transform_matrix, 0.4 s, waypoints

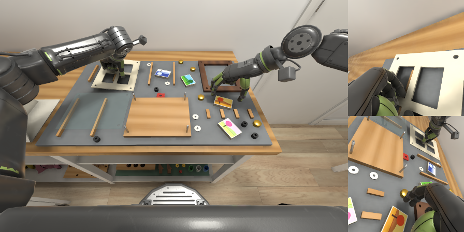R 439 -193 64, -1 0 -100, 39 92 -1, 78, tips 15 0 125, 24 93 126, 6 93 125, -10 40 66, -22 39 60. L 621 258 20, -1 13 -99, -71 -70 -9, 13, tips 17 -26 107, 18 -65 108, 6 -43 72, -10 -40 64, -21 -40 58. Base. Head 0 54. Camera 95 -1 409, 59 0 -81, 0 -100 0
right matrix: -0.919 0.394 -0.009 0.439 0.394 0.919 -0.003 -0.193 0.007 -0.007 -1.000 0.064; gripper: 0.078; thumb: 0.015 0.000 0.125; index: 0.024 0.093 0.126; middle: 0.006 0.093 0.125; ring: -0.010 0.040 0.066; little: -0.022 0.039 0.060
left matrix: 0.702 -0.712 -0.009 0.621 -0.705 -0.697 0.134 0.258 -0.102 -0.088 -0.991 0.020; gripper: 0.013; thumb: 0.017 -0.026 0.107; index: 0.018 -0.065 0.108; middle: 0.006 -0.043 0.072; ring: -0.010 -0.040 0.064; little: -0.021 -0.040 0.058
base: 0.000 0.000 0.000
head: -0.003 0.942

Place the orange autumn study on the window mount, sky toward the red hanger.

right matrix: -0.929 0.370 -0.013 0.439 0.370 0.929 -0.004 -0.192 0.011 -0.009 -1.000 0.061; index: 0.024 0.094 0.126; middle: 0.006 0.094 0.125; ring: -0.010 0.040 0.067; little: -0.021 0.039 0.059
left matrix: 0.636 -0.772 0.000 0.616 -0.765 -0.630 0.136 0.254 -0.105 -0.086 -0.991 0.044; gripper: 0.000; thumb: 0.018 -0.031 0.105; index: 0.019 -0.058 0.104; middle: 0.006 -0.043 0.067; ring: -0.010 -0.040 0.059; little: -0.021 -0.040 0.055
head: 0.000 0.941
